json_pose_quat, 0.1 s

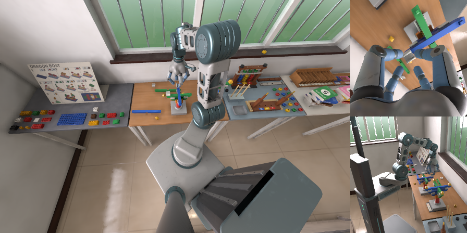R 449 -237 961, -1 0 -100, 36 93 0, 44, tips 0 -31 156, 32 0 157, 0 31 157, -32 0 157. Base. Head -36 61. Camera -8 124 1530, 39 -29 -88, -59 -80 0
{"arm": {"position": [0.449, -0.237, 0.961], "rotation": [0.006, -0.183, -0.983, -0.001], "gripper": 0.044, "thumb": [0.000, -0.031, 0.156], "index": [0.032, 0.000, 0.157], "middle": [0.000, 0.031, 0.157], "ring": [-0.032, 0.000, 0.157]}, "base": [0.000, 0.000, 0.000], "head": [-0.636, 1.066]}

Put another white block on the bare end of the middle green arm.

{"arm": {"position": [0.468, -0.228, 0.980], "rotation": [0.006, -0.156, -0.988, -0.001], "gripper": 0.048, "thumb": [0.000, -0.033, 0.157], "index": [0.034, 0.000, 0.157], "middle": [0.000, 0.033, 0.157], "ring": [-0.034, 0.000, 0.158]}}
